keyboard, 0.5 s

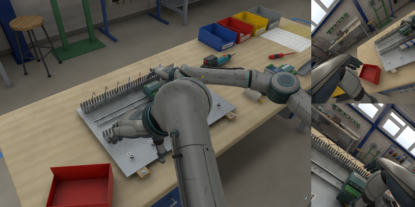R -1 690 900, -28 93 25, -56 -37 74, 93, tips 15 -10 122, 21 103 119, 4 105 123, -13 105 119, -28 102 98. L -33 439 348, 0 100 0, 80 0 -60, 93, tips 15 10 122, 21 -103 119, 4 -105 123, -13 -106 119, -28 -102 98. Camera 766, 0 67 74, 100 0 0

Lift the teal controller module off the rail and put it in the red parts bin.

R> a3 f18 s5 k10 q1 l8 x22 thumb 0 17 0 index 0 -10 3 middle 0 -17 0 ring 0 -16 0 little 1 -12 6
